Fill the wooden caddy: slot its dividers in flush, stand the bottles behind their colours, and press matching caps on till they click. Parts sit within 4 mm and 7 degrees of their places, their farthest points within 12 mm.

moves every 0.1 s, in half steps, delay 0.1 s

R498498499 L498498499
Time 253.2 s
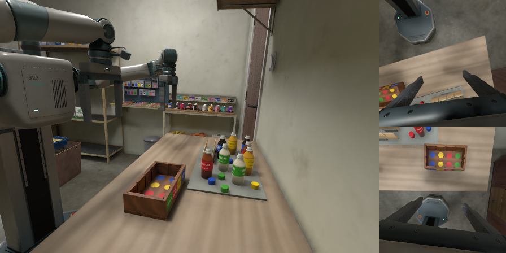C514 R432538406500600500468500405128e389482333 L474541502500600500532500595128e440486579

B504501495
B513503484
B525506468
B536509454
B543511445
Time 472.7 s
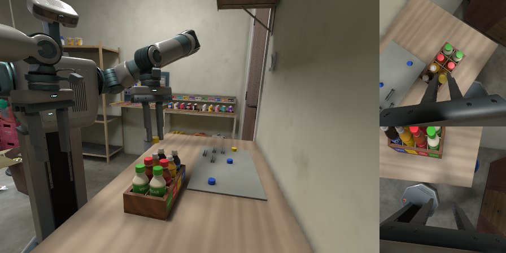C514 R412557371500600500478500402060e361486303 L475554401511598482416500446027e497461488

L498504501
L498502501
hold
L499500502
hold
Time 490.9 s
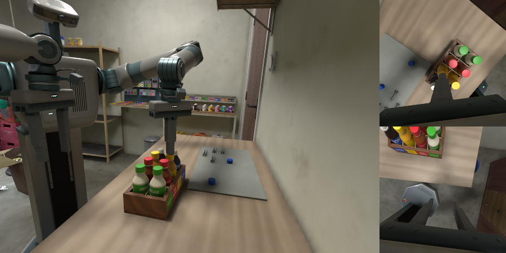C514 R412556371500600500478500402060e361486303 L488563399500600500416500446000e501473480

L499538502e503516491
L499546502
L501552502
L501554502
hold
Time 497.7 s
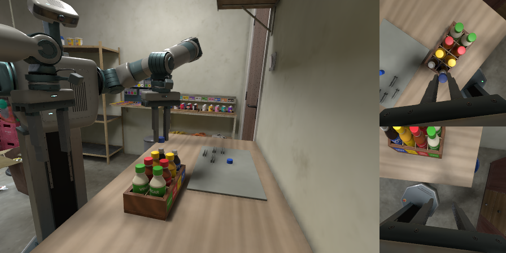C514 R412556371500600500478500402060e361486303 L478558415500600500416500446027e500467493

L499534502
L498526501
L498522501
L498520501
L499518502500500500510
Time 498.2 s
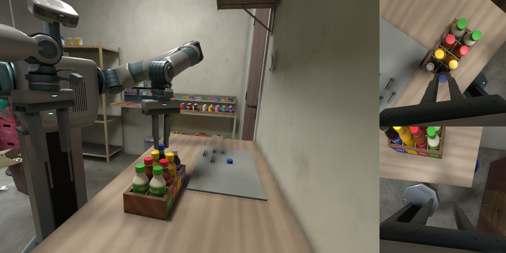C514 R412556371500600500478500402060e361486303 L478565415500600500416500446027e502471492

L499512502500500500509
hold
hold
hold
L498498501
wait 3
L499488502
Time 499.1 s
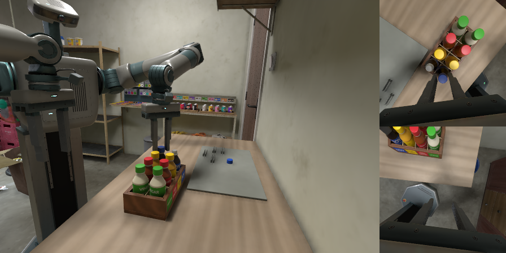C514 R412556371500600500478500402060e361486303 L478568415500600500416500446036e502472492

L499478502
L499468502
L497468503
L499476502
hold
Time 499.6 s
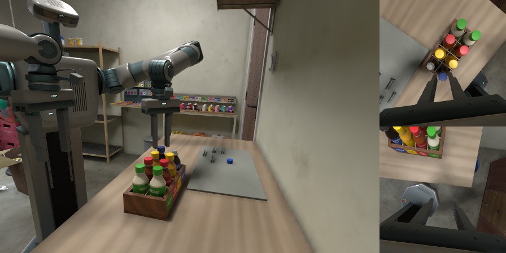C514 R412556371500600500478500402060e361486303 L478563415500600499416500446036e501470493

L498494501
L498498501500500500464
hold
hold
hold
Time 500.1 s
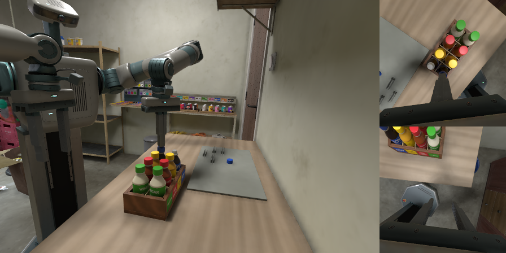C514 R412556371500600500478500402060e361486303 L478562415500600500416500446000e501470493

hold
L499504502
L499510502
L499518502e502506491
L498522501
L498528501
L498538501
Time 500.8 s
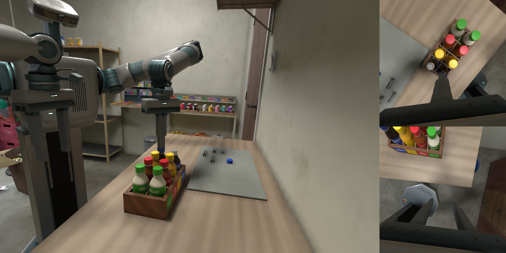C514 R412556371500600500478500402060e362486303 L478563415501600499416500446000e501469492

L501546502
L501554502
hold
hold
L504502499500500500510
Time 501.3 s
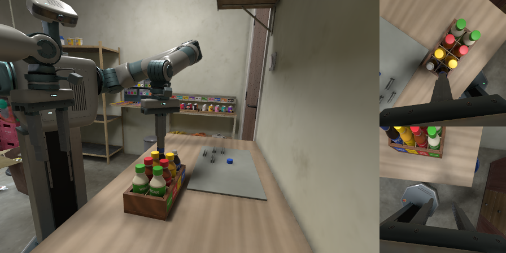C514 R411556371500600500478500402060e362486303 L477564415501600499416501446000e501470492

R504500499 L504502499500500500505
hold
hold
hold
hold
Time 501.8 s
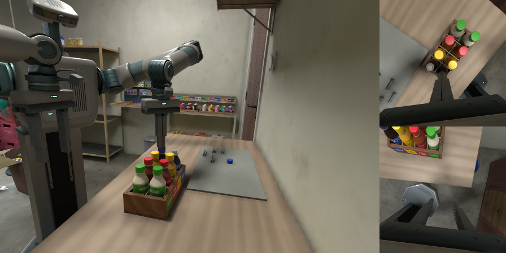C514 R412557371500600500478500402060e361486303 L478564414500600500416500446000e501470492

L499502502
L499500502
L499498502
L499496502
L499494502500500500500
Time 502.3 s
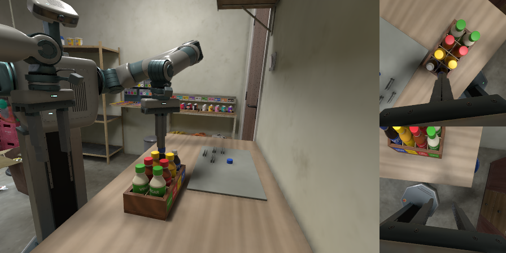C514 R412557371500600500478500402060e361486303 L478564414501600499416500446000e501470492

L499492502500500500537
hold
L501500504
L501512504
L499522504
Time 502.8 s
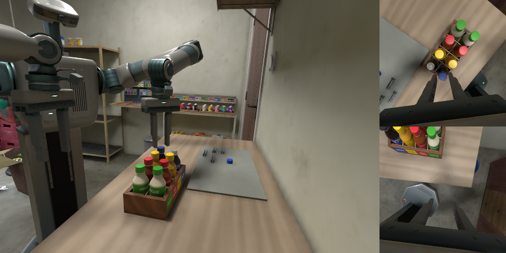C514 R412556371500600500478500402060e362486303 L478563414501600499416500446037e501469492

L499524502
L498520501
hold
hold
hold
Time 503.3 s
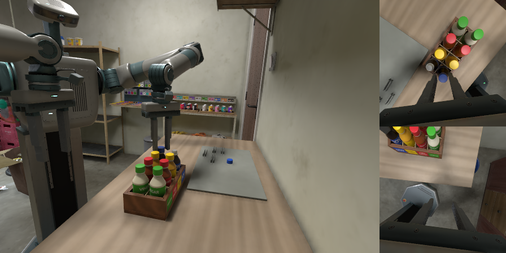C514 R412557371500600500478500402060e361486303 L478567415501600500416500446037e502472492

L499500502500500500463
hold
hold
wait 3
L498492501
L498486501
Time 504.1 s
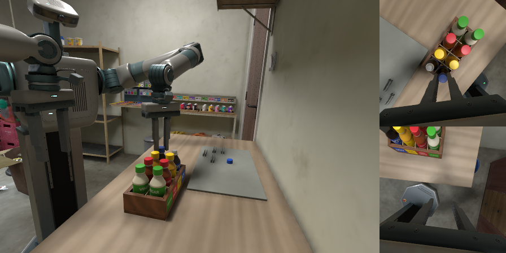C514 R412557371500600500478500402060e361486303 L478567415501600500416500446027e502472492

L498482501
L498482501
L499486502
hold
hold
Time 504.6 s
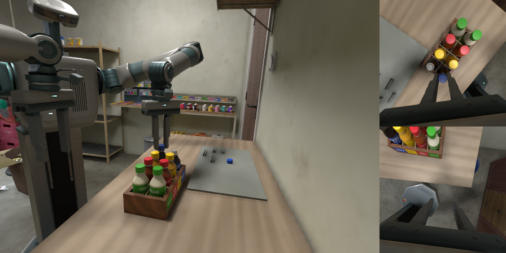C514 R412557371500600500478500402060e362486303 L478564415501600500416500446027e502471492

hold
L496504501
L494512502e502504491
L494516502e501506489
L496514501500500500513
hold
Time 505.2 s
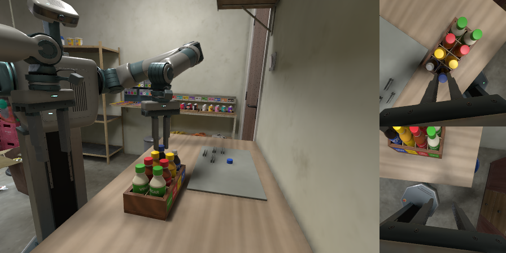C514 R412557371500600500478500402060e362486303 L477566415501600500416500446027e502471492

hold
hold
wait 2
L498484501
L503466503
L521448515
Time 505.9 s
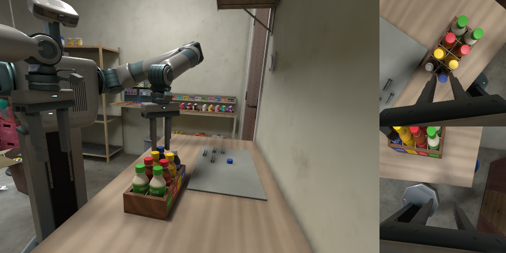C514 R412557371500600500478500402060e362486303 L477566415500600500416500446040e501470492

L546442530
L577466548
L602498562e509522579
L617526570e511538580
L624538574e510544576
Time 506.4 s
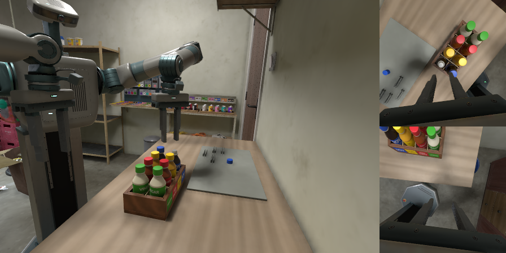C514 R412557371500600500478500402060e361486303 L490560422500600499416500446040e502472506

L624542574e508546571
L624540574
L624540574
L624542574
L624542572
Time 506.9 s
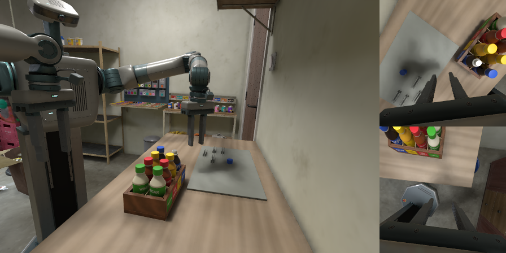C514 R412557371500600500478500402060e361486303 L516568436500600500416500446040e503481520

L624542572e503538530
L625540571e503532518
L624540572
L614548568
L599558560
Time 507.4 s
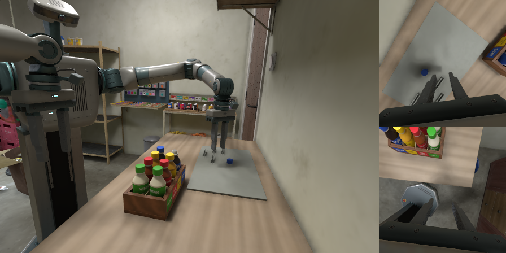C514 R412557371500600500478500402060e362486303 L539576449500600499416499446040e504487524

L569558542
L540552522
L515536508
L502520501
L500510500
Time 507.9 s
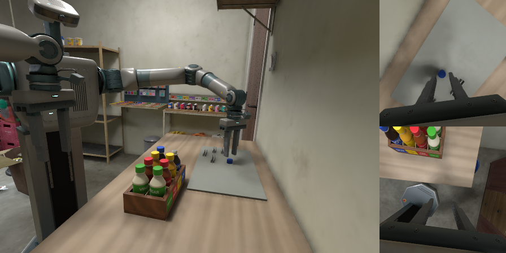C514 R412557371500600500478500402060e362486303 L553588457500600500416500446040e505495524

hold
hold
hold
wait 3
L496496499
hold
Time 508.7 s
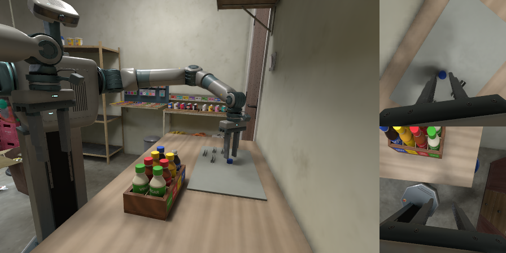C514 R412557371500600500478500402060e362486303 L553589457500600500416500446040e505495524

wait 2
L498510501
L498524501
L499534502
L498532501
L498522501
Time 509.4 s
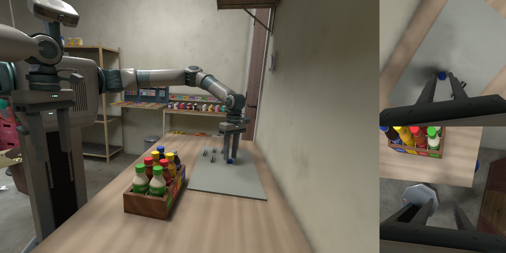C514 R412557371500600500478500402060e362486303 L553592457500600500416500446040e505497523

hold
L498502501
L498498501500500500460
hold
hold
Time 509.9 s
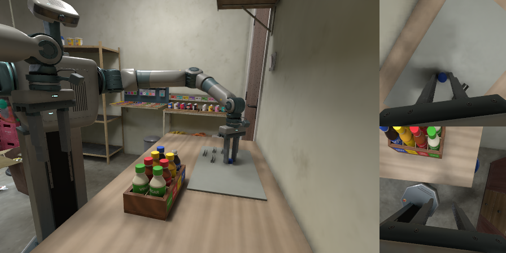C514 R412557371500600500478500402060e362486303 L553595457500600500416500446029e506498523

hold
L498496499
L496484499
L493466498
L480440487
L459420473e495456497
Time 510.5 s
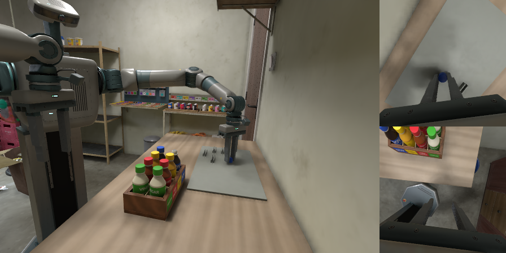C514 R412557371500600500478500402060e362486303 L552591457500600499416500446027e505496524

L434414453
L413418438
L400426430
L395430427
L392432426e498454459
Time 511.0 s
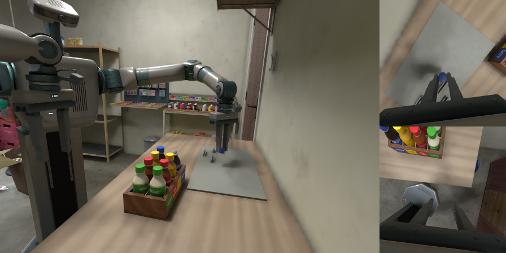C514 R412557371500600500478500402060e362486303 L536575445501600500416501446027e504486522

L392432426e497448453
L392432426
L392432426
L392432426
L392432426
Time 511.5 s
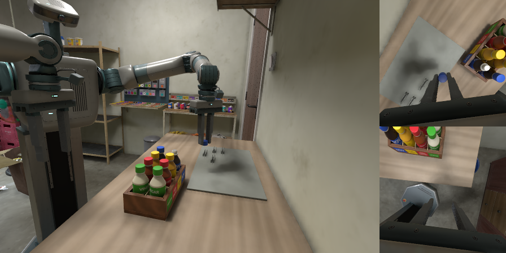C514 R412557371500600500478500402060e362486303 L515562430501600500416501446027e503476513

L392432426
L392436426e485450423
L397454428e485456421
L408476436
L434504455
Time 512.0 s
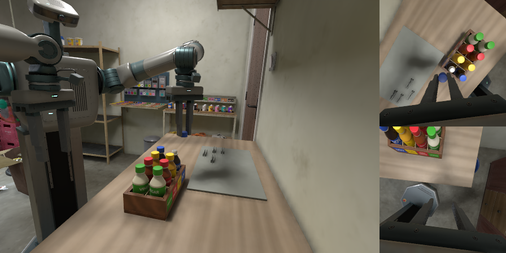C514 R412557371500600500478500402060e362486303 L494551415501600500416501446027e500466498

L463524475
L485528492
L494520500
L497510503
hold
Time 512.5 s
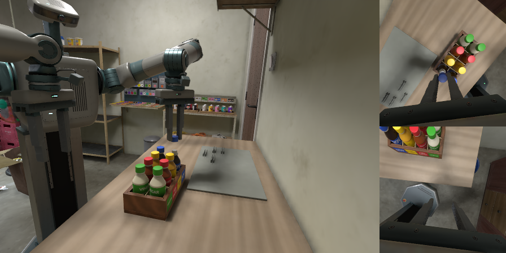C514 R412557371500600500478500402060e362486303 L490555412500600500416500446027e501468494

L499502502
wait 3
L498498501
hold
L500502500
L501510502
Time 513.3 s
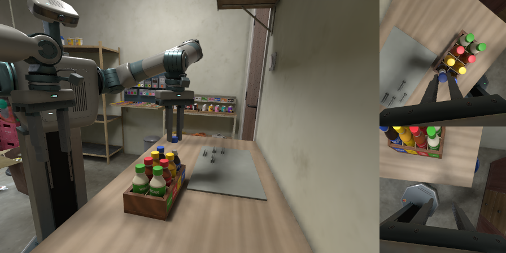C514 R412557371500600500478500402060e362486303 L490556412500600500416500446027e501468494

L502522501
L501532502
L501536502
L499534502
L498530501
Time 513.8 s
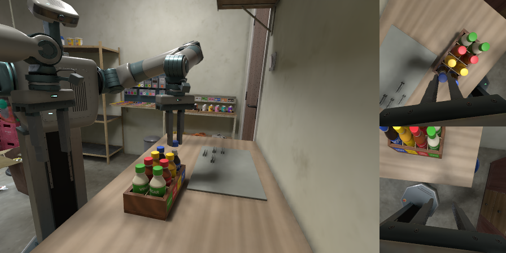C514 R412557371500600500478500402060e362486303 L490561412500600500416500446027e502471493

L498526501
L498522501
L499520502
L499514502500500500510
L498508501500500500509
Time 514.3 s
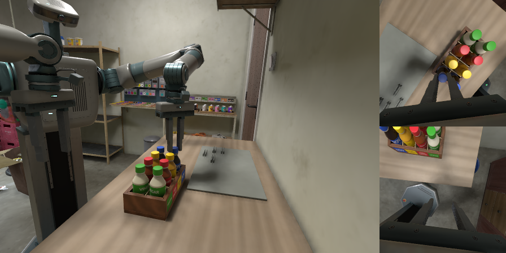C514 R412557371500600500478500402060e362486303 L490566412500600500416500446027e503474493

hold
hold
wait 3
L499498502
L501498504
Le499496496
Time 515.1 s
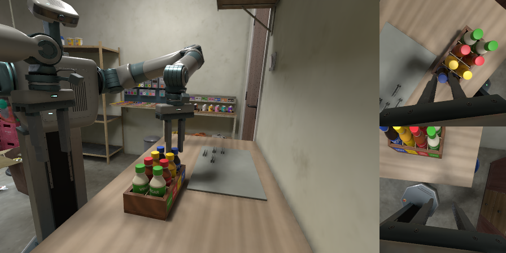C514 R412557371500600500478500402060e362486303 L490567412500600500416500446036e503474492

hold
hold
hold
hold
L498488501
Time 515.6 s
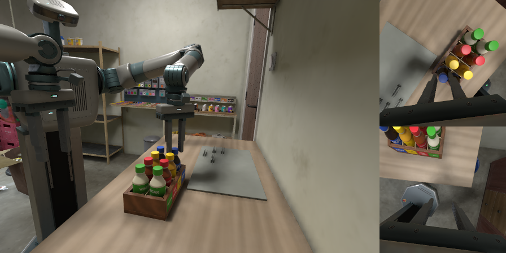C514 R412557371500600500478500402060e362486303 L491567412500600500416500446036e503473492

L498478501
L498470501
L497468503
L499476502
hold
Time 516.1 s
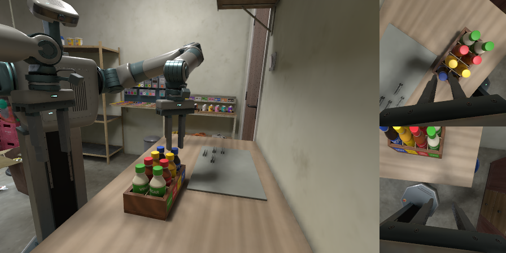C514 R412557371500600500478500402060e362486303 L491563412500600500416500446036e502471493

hold
L498496501500500500464
hold
hold
hold
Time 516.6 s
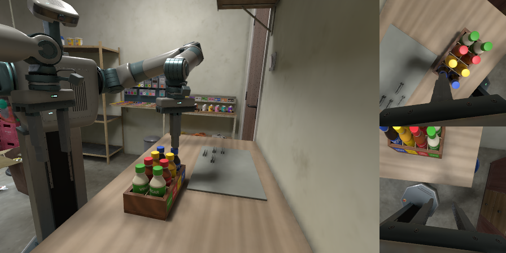C514 R412557371500600500478500402060e362486303 L491562412500600500416500446000e502471493

L498500501
L498506501
L498512501
L499518502
L499522502
L499528502
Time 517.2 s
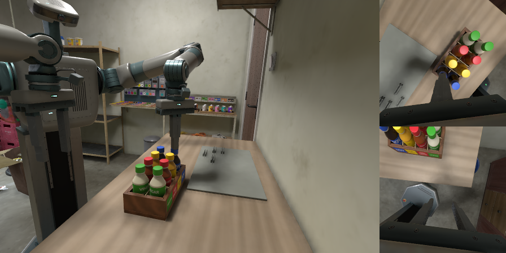C514 R412557371500600500478500402060e362486303 L490563412500600500416500446000e502472493

L499536502
L499544502
L499548502
L499550504
L499548502
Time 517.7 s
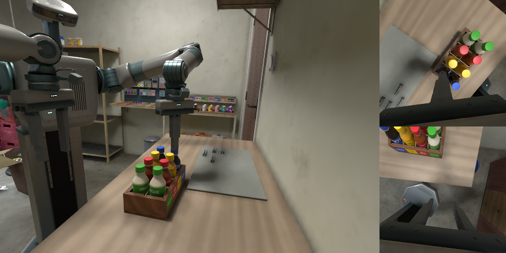C514 R411556371500600500478500402060e362486303 L490564412501600499416501446000e502472493

hold
hold
L499536502
L499520502
L495486504e495486504
L487450504501500502534
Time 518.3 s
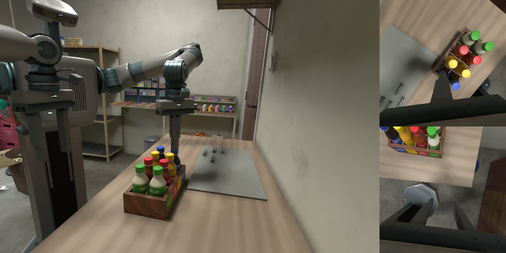C514 R412557371500600500478500402060e362486303 L490564412501600500416500446000e502473492

L463412509
L435382513498500501540
L418384518499500498534
L416402519500500500530
L433430514
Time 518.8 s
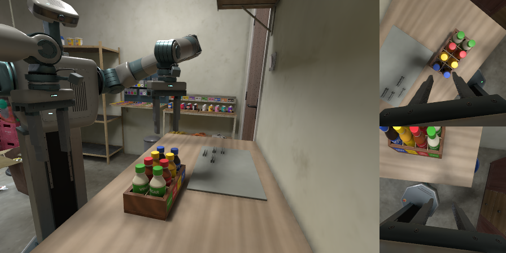C514 R412556371500600500478500402060e361486303 L479545414501600500416500446070e498461496

L453452510
L473474506e489480497
hold
hold
L497498503
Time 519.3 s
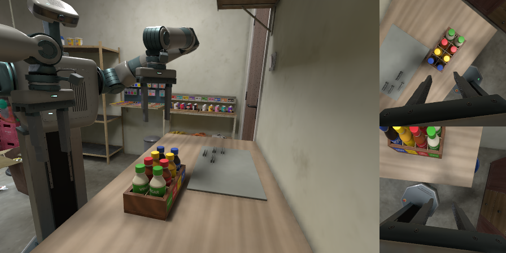C514 R412557371500600500478500402060e362486303 L473539415500600500416500446070e495456496

hold
hold
hold
hold
hold
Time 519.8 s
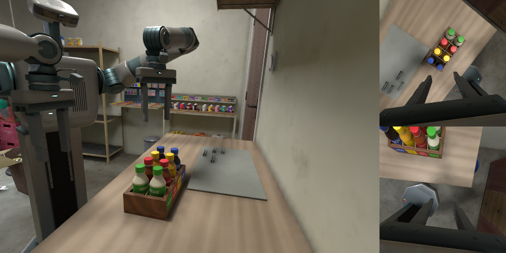C514 R412557371500600500478500402060e362486303 L473539415500600500416500446070e495456496

hold
hold
hold
hold
hold
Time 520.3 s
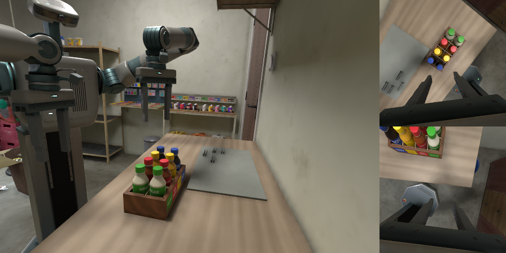C514 R412557371500600500478500402060e362486303 L473539415500600500416500446070e495456496

done
